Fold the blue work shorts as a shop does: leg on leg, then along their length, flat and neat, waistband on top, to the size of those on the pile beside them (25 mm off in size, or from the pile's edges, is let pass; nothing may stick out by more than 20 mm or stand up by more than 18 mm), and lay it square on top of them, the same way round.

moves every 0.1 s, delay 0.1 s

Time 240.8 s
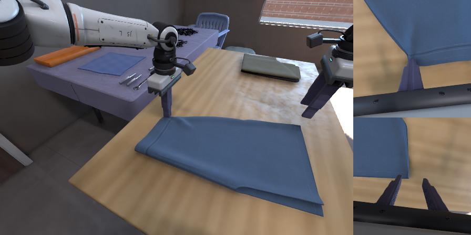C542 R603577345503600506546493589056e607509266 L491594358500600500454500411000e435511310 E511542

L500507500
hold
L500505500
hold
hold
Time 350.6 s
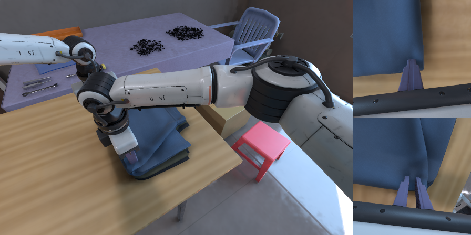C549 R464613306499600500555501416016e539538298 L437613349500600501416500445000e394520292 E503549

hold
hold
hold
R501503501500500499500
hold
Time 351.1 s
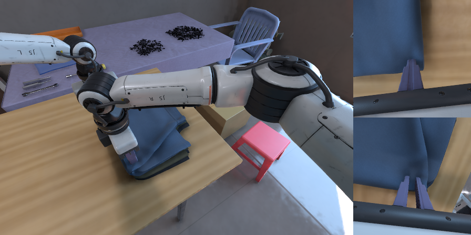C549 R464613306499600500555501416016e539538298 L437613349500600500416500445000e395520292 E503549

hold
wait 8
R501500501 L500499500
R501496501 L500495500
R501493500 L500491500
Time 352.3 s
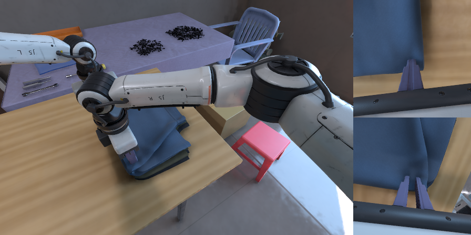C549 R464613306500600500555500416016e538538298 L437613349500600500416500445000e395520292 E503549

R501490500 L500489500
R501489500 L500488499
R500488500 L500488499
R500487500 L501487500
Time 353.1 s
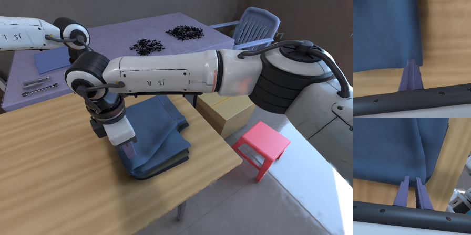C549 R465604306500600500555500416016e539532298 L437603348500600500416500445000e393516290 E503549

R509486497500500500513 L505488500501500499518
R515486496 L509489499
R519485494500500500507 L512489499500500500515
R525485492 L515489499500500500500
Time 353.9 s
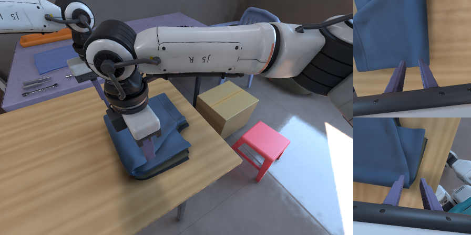C549 R479591301500600500555500416041e556525300 L446593348502600501416502445034e398511291 E503549

R542487486500500499505 L525491498500500499507e514494506
R544488486 L526492498500500499500
R544489486499500499505 L527493498501500499506
R544490486 L526494498
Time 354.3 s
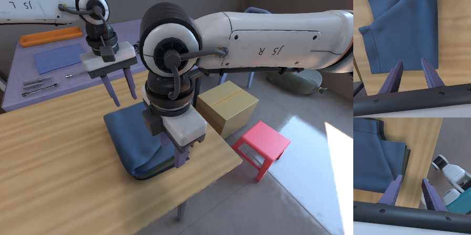C549 R499585294500600501555501416052e575523298 L458589347503600502416503445049e403508294 E503549

R543490486499500499504 L526495499500500499505
R542491486 L524496499
R539492487499500500503 L523496498500500499504
R535493488 L521497498
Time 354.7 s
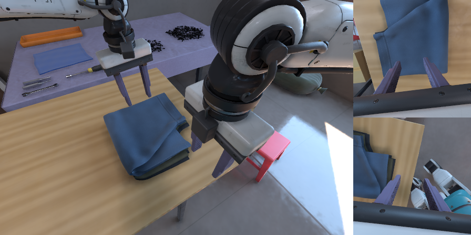C549 R516581289500600501555501416061e593522292 L468586346504600502417504445060e410507297 E503549

R530494490 L518498499
R518497495 L510498500
hold
hold
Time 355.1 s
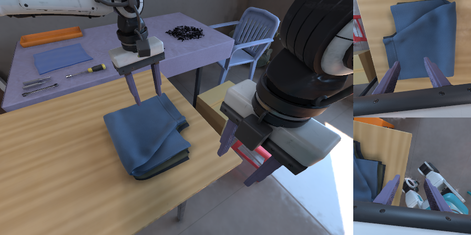C549 R531578284499600500555501416064e605522284 L477585346504600502417505445064e415507299 E503549

R499500500500500499500
hold
L499500499
L493498493
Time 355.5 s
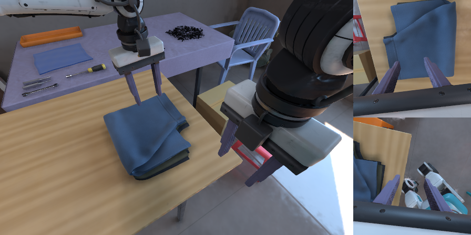C549 R531578284500600500555500416064e605522285 L477585346504600502417505445064e415507298 E503549

L486496486
L480495481500500501500e479491487
L477494478
L475493476499500501500
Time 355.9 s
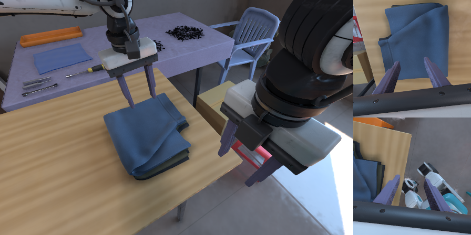C549 R531578284500600500555500416064e605522285 L471584340504600503416505445064e409504295 E503549

L472492474
L471491472499500501500
L470491470
L470492470498500501500e472499474
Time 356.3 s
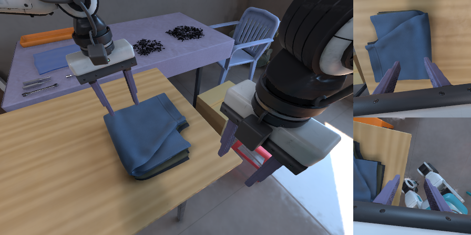C549 R531578284500600500555500416064e605522284 L461581330503600503416504445064e395503286 E503549

L469492471498500502500
L470492471
L472492472
L474492475498500501500
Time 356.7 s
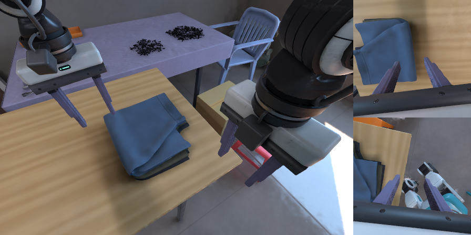C549 R531578284500600500555500416064e605522285 L446576316502600502416502445064e382504273 E503549

L476493477
L479494480
L483495484499500501500
L491497491
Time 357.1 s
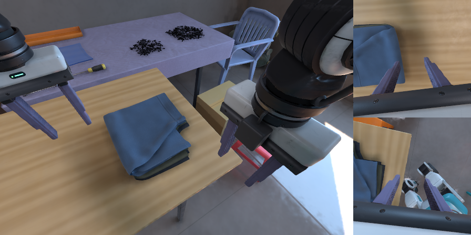C549 R531578284500600500555500416064e605522285 L436574306501600501416502445064e373510262 E503549

hold
L500500500
hold
hold
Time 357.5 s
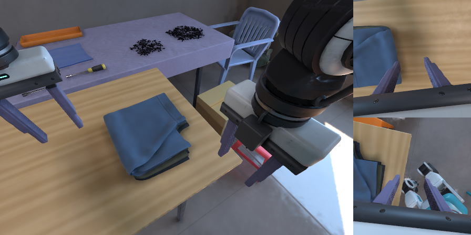C549 R531578284500600500555500416064e605522285 L433573303501600500416501445064e371511260 E503549

hold
hold
hold
hold
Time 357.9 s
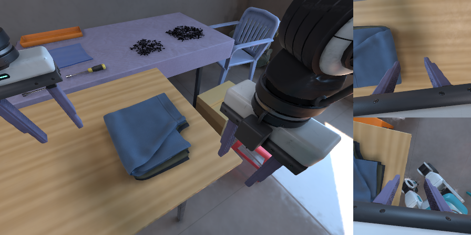C549 R531578284500600500555500416064e605522285 L433573303500600500416500445064e371511260 E503549

hold
hold
hold
hold
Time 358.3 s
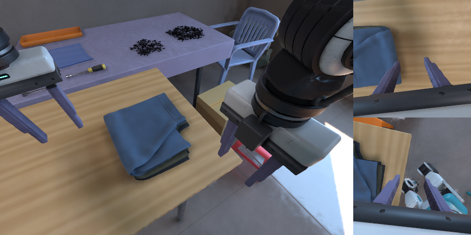C549 R531578284500600500555500416064e605522285 L433573303500600500416500445064e371511260 E503549

done
